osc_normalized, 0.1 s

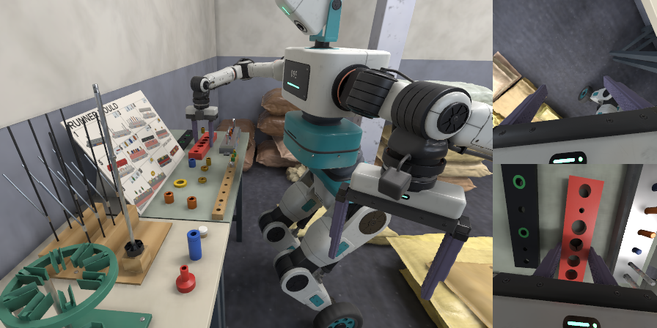R 423 -318 19, 0 -1 -100, -95 33 0, 56. L 180 520 116, 0 0 -100, 71 -71 0, 128. Base. Camera 450 772 450, -18 -88 -44, -98 19 1

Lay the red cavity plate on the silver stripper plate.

[-0.001, 0.000, 0.025, 0.000, 0.000, 0.000, 0.28, 0.000, 0.000, 0.000, 0.000, 0.000, 0.000, -1.00, 0.000, 0.000, 0.000]
